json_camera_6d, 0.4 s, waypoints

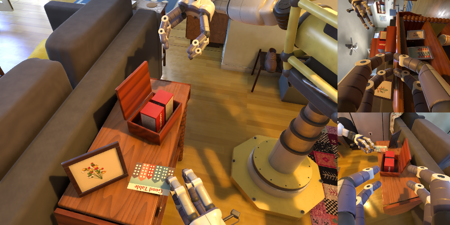R 40 -272 947, -42 91 -3, -89 -40 21, 92, tips 29 -59 235, 29 59 234, -29 59 235, -29 -59 235. L 37 233 796, -43 -65 62, 4 68 74, 0, tips 29 10 235, 29 -13 235, -29 -12 234, -29 12 235. Camera 759, 0 -68 -73
{"right": {"position": [0.040, -0.272, 0.947], "rotation": [-0.179, -0.116, -0.977, -0.890, -0.405, 0.211], "gripper": 0.092, "thumb": [0.029, -0.059, 0.235], "index": [0.029, 0.059, 0.234], "middle": [-0.029, 0.059, 0.235], "ring": [-0.029, -0.059, 0.235]}, "left": {"position": [0.037, 0.233, 0.796], "rotation": [0.901, -0.343, 0.264, 0.042, 0.676, 0.736], "gripper": 0.000, "thumb": [0.029, 0.010, 0.235], "index": [0.029, -0.013, 0.235], "middle": [-0.029, -0.012, 0.234], "ring": [-0.029, 0.012, 0.235]}}

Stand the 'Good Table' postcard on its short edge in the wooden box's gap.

{"right": {"position": [0.040, -0.272, 0.947], "rotation": [-0.179, -0.115, -0.977, -0.889, -0.405, 0.211], "gripper": 0.092, "thumb": [0.029, -0.059, 0.235], "index": [0.029, 0.059, 0.234], "middle": [-0.029, 0.059, 0.234], "ring": [-0.029, -0.060, 0.235]}, "left": {"position": [0.054, 0.158, 0.753], "rotation": [0.791, -0.585, 0.181, 0.285, 0.613, 0.737], "gripper": 0.000, "thumb": [0.029, 0.006, 0.234], "index": [0.029, -0.008, 0.233], "middle": [-0.029, -0.008, 0.233], "ring": [-0.029, 0.008, 0.233]}}
